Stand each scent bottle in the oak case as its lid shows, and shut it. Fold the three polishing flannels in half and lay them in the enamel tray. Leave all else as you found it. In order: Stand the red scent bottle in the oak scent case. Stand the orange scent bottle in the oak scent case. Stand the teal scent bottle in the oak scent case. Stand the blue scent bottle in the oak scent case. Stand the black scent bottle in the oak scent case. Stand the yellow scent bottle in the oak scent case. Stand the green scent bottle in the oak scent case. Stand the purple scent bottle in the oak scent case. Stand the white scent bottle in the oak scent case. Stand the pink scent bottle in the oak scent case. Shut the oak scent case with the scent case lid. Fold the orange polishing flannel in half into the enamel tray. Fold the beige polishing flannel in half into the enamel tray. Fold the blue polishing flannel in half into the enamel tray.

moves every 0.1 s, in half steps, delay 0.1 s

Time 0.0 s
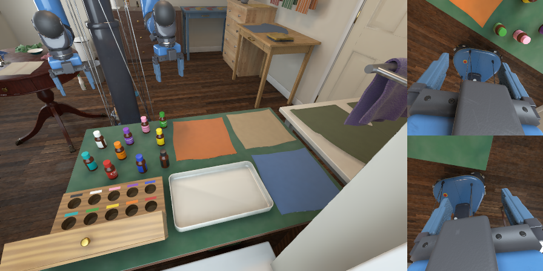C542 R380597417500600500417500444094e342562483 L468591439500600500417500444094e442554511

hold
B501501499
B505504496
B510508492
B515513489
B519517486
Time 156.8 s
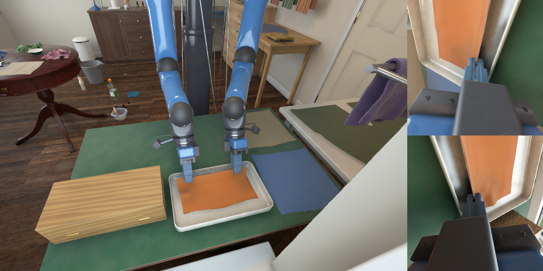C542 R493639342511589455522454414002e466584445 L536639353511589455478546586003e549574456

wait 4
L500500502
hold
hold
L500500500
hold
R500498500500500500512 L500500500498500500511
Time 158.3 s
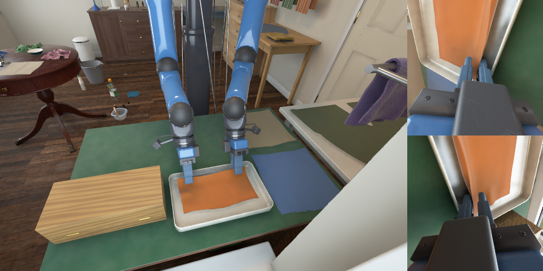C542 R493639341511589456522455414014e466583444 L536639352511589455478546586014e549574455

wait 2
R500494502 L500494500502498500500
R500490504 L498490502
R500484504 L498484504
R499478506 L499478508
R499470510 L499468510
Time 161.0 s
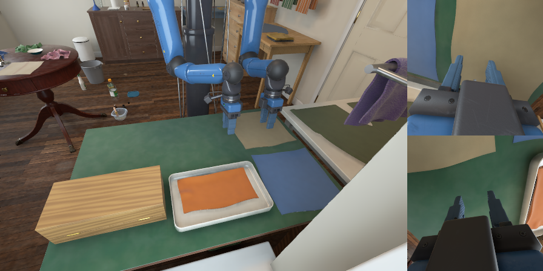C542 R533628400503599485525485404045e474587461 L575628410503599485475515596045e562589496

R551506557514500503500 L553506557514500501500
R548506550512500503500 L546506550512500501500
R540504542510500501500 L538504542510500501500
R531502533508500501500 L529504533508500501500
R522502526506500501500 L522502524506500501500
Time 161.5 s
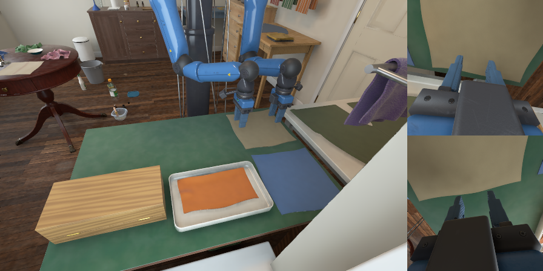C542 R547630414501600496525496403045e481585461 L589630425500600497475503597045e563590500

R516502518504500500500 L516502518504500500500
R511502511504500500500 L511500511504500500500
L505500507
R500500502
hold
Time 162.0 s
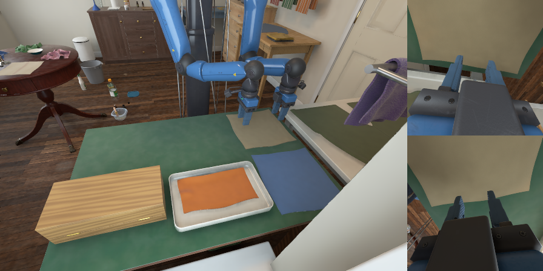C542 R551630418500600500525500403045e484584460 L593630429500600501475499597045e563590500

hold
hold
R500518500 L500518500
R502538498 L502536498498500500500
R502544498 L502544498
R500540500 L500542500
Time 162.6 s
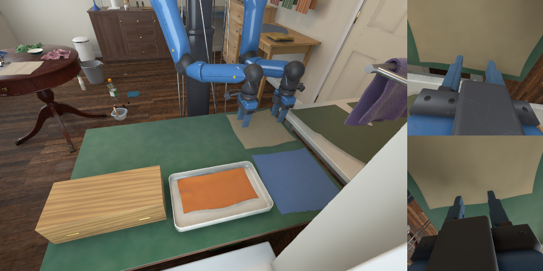C542 R551635418500600501525501403045e483584461 L593634429500600500475500597045e563590501

R500532500 L500532502
R500520500 L500520500
R500508500 L500510500
hold
R500500500
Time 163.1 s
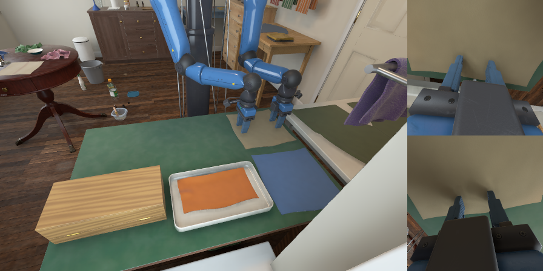C542 R551642418500600500525500403045e483584461 L593642429500600500475500597045e562590502

hold
R500500500
R500502500 L500502500
R500506500 L500504500
R500506500 L500506500
R500504500 L500506500
L500506500
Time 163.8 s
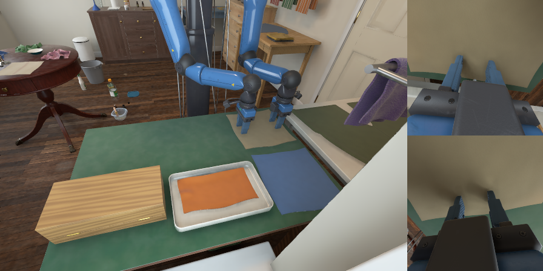C542 R551643418500600500525500403045e483584461 L593643429500600500475500597045e562590502

R500504500
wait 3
R500504500500500500492 L500504500500500500493
hold
hold
L500506500500500500504
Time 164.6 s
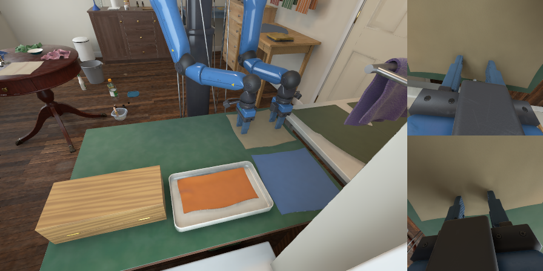C542 R551643418500600500525500403045e483584461 L593643429500600500475500597045e562590502

L500506500500500500510
hold
R500504500500500500495 L500504500500500502490
hold
L498506502
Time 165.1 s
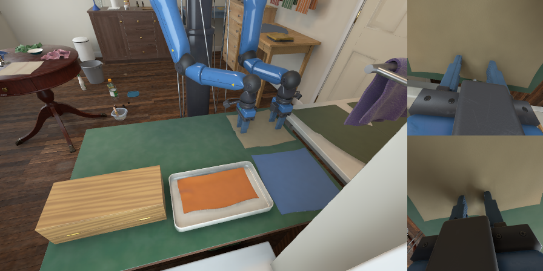C542 R551643418500600500525500403034e483584461 L593643429500600499475501597049e562590502

hold
hold
L500506500500500500500
R500504500500500500495 L500506500500500500492
hold
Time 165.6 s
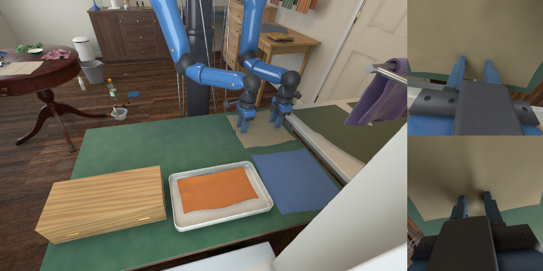C542 R551643418500600500525500403034e483584461 L593643429500600499475501597036e562590502

hold
L500508500
R500504500500500500494 L500508500500500500495
hold
R500504498500500500495 L500506498500500500493
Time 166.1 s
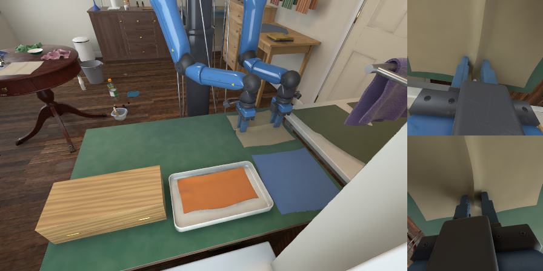C542 R551643418500600500525500403024e483584461 L593643429500600499475501597026e562590503

hold
R500504498500500500493 L500506498500500502494
hold
R500504498500500500496 L500506500500500500495
hold
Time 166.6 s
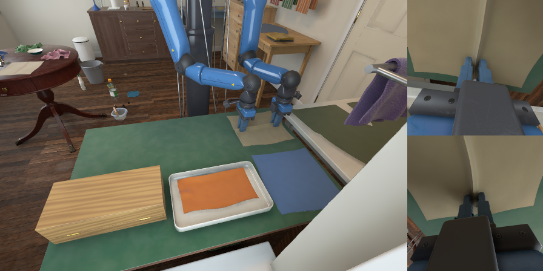C542 R551643418500600500525500403014e483584461 L593643429500600499475500597015e562590502

R500504500500500500496 L500506500500500500496
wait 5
R500506500
hold
R500504500
hold
hold
hold
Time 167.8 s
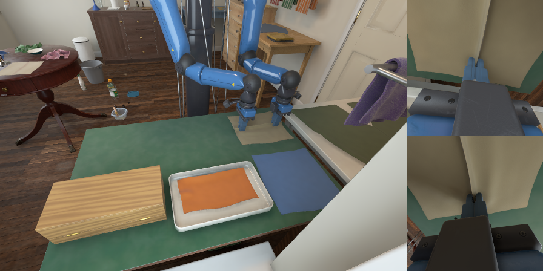C542 R551643418500600500525500403005e483584461 L593643429500600499475501597004e562590503

hold
R500506500
hold
R500504500
hold
hold
hold
hold
R500506500
hold
R500504500
hold
hold
hold
R500506500
hold
R500504500
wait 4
R500506500
hold
R500504500
hold
hold
hold
R500506500
hold
R500504500
hold
hold
hold
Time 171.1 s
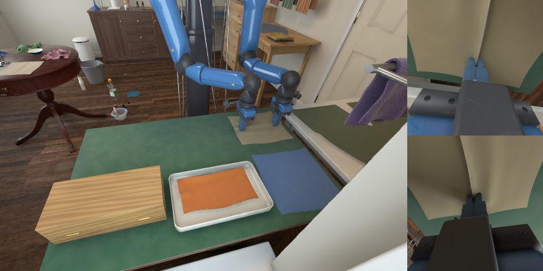C542 R551643418500600500525500403005e483584461 L593643429500600499475501597004e562590503

hold
R500506500
hold
hold
R500504500
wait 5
R500506500
hold
hold
R500500500 L500500500502502502500
R498494498 L500494498
R498484496 L500484496500500500495
R498474496498500500495 L498474496498500500500
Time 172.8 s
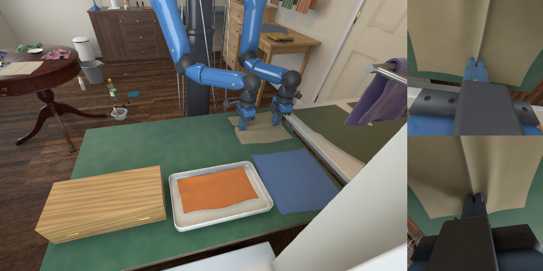C542 R551642418500600500525500403003e483585461 L593642428499600500476500597003e562590502

R498462496492500499500 L498462496492500497500
R498454496488500497500 L498454496488500497500
R499444492484500497500 L499444494486500497500
R499436490482500496500 L499436490482500496500
R497432490480500496500 L499434488480500494500
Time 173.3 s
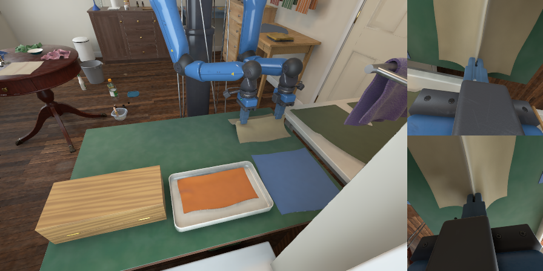C542 R551630416503599490525489404002e482585462 L593629427502599490476510596002e562590504

R495432488480500496500 L497432488482500494500
R494434481482500496500 L493434483482500496500
R490438475482502496500 L490438475480500496500
R485444467480502496500 L487442467480500494500
R482450458480500496500 L484448458482500494500
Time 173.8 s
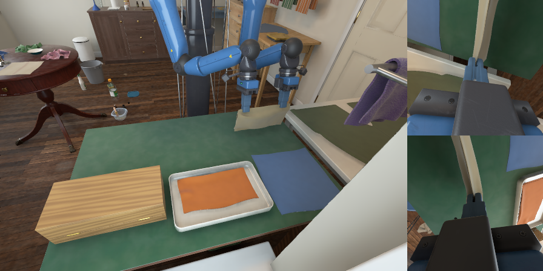C542 R549612411507596472523472407002e481586464 L591611422507596472477529593002e561590505

R476458452480500494500 L476460450482500496500
R473468445480500494500 L473470445480500496500
R469480441480500496500 L471478443480500494500
R469488439482500496500 L469486441482500494500
R469494439486500497500 L469494439486500497500
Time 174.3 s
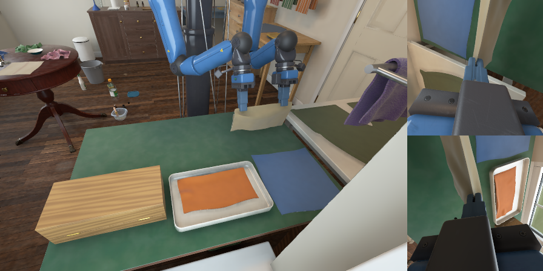C542 R542603398511590457522456413002e477586463 L585603409511590458478544587002e562590501

R467498439 L470500437
R467500439 L468502437
R468500437 L468502437
R468500437 L469502439
R467500441 L469500441
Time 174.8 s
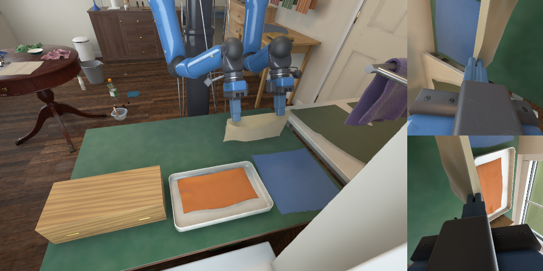C542 R533602379512587452521451416002e475586459 L575602390512587453479549585002e562589489

R467500441 L467498441
R467500439 L467500439
R467500439 L469500439
R467500439 L469500439
R467500439 L467500439
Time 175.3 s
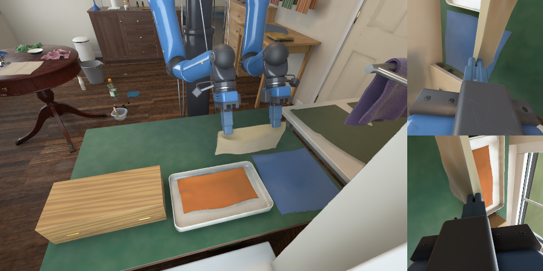C542 R524602362512587453521451416002e475584451 L566602373512587453479549585002e561585475

R467500439 L467500441
R467500439 L469498439498500500500
R467500439 L469500439
R467498439 L469500439
R467498439 L467500439
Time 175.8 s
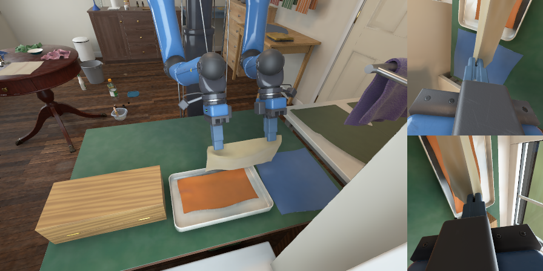C542 R516603347512587453521451416002e475580441 L558603357512587452479549584002e557578460

R467500441 L467500441
R467500441 L467500441
R467498439 L469498439
R467498439 L469498441
R471500447 L473500447
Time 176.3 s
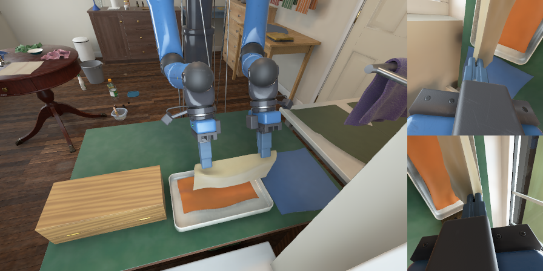C542 R506603328512587453521451416002e474574430 L548603338512587452479549584002e553567446

R476500458 L478500456
R481498466 L483498466
R486498475 L488498475
R491498483 L493500483
R493498489 L495498489
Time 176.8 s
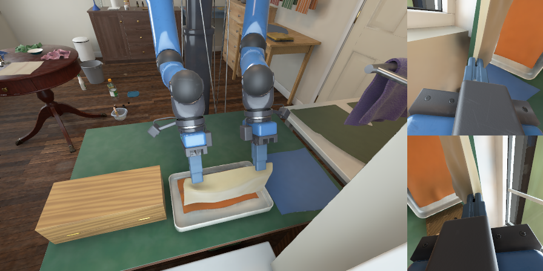C542 R501603318512587453521451416002e473569421 L543603329512587452479549584002e549556435

hold
L500498498
hold
hold
R500500500
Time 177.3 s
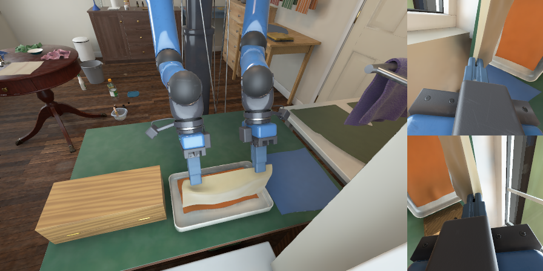C542 R500603316512587452521451416002e472568420 L543603327512587452479549584002e549554434

hold
hold
hold
hold
hold
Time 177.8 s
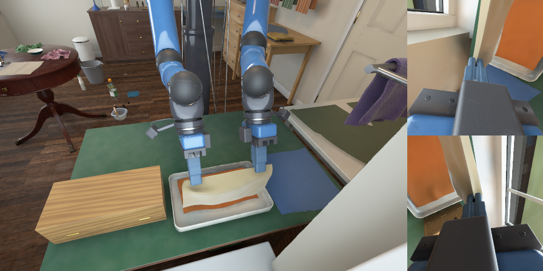C542 R500603316512587452521451416002e472568420 L543603327512587452479549584002e549554434

hold
hold
hold
hold
hold
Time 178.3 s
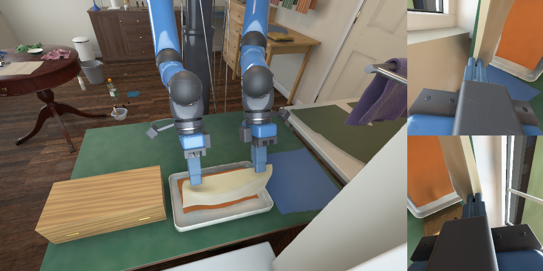C542 R500603316512587452521451416002e472568420 L543603327512587452479549584002e549554434

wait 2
R500500498498500502500 L500502500
R500504496 L500506498
R500510496 L503510494
R501512492 L503512492
R501518488 L503518490
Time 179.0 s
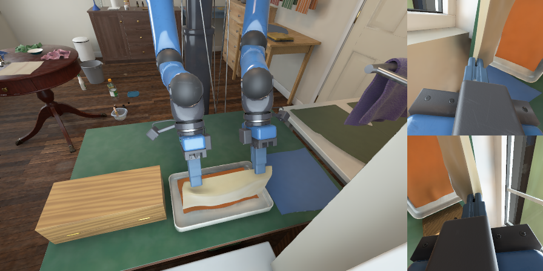C542 R501604316512587452522450416002e473568420 L543604326512587452479549584002e549553433

R501522488 L503522488
R501526490 L503524488
R501526492500500500500 L501524492
R498524500 L500524502
R497520512 L497522512
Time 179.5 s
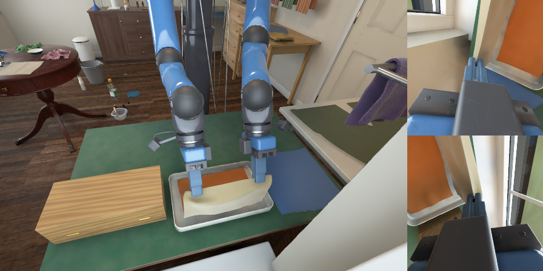C542 R501611313512587452522451416002e473566418 L543611323512587452479549584002e549548430

R494516522500500500500 L496516520500500500500
R494512526 L494512526502500500500
R494510526502500500500 L493510528
R493510528 L493510528
R494510526 L493512528
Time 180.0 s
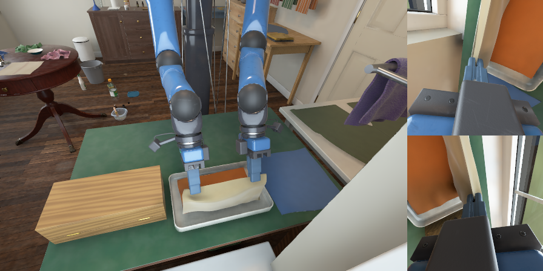C542 R500615318512587453522451416002e472570423 L542615329511587453479549585002e549555434

R492512525 L494512526
R494512526 L494512526502500500500
R494514526 L494514524
R494516524502500502500 L496516524
R494518522 L496518522
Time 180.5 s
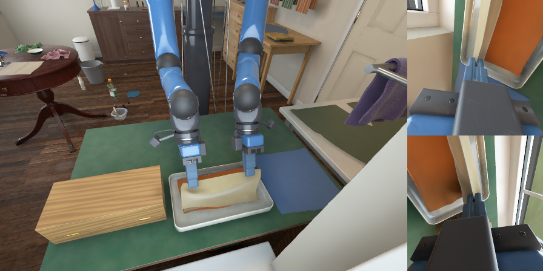C542 R498619325512587453522452415002e470575429 L540619336511588454479548585002e549562441

R494520522 L496520522
R494518520 L494520522502500500500
R494520520 L494518522
R494520520 L494520520
R494522520502500500500 L496522518
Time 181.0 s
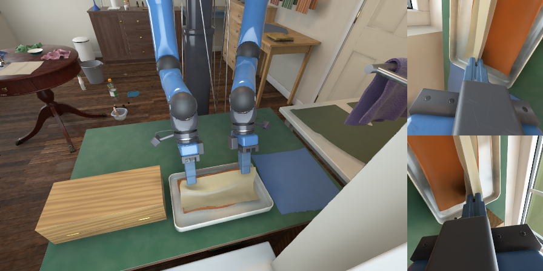C542 R496624331511588454522452415002e469578435 L539624341511588454478547586002e549567446

R496522518 L497522516
R497524516 L496524518
R497524516 L497524516502498500500
R495522516 L497522516
R495522516 L497522516
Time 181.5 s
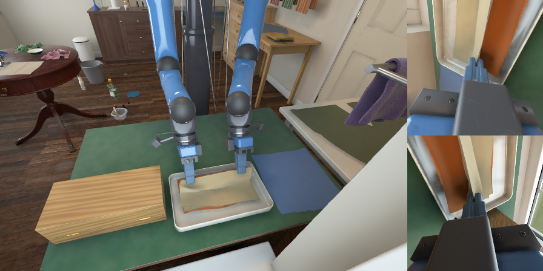C542 R495631335511588455522453414002e467581439 L537631346511589455478546586002e548570450

R497520516502500500500 L497520516
R497516514 L497516516
R497512514 L497512514
R497510512 L497510512
R497508510 L497506510
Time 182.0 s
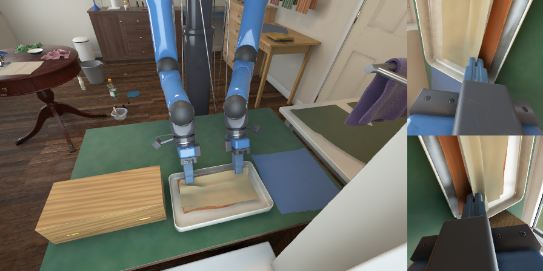C542 R494636339511589456522454414002e466582443 L536636350511589455478546586002e548573453

R497504508 L497506508
R497502506 L499504506502500500500
R498502504 L500502504
hold
hold
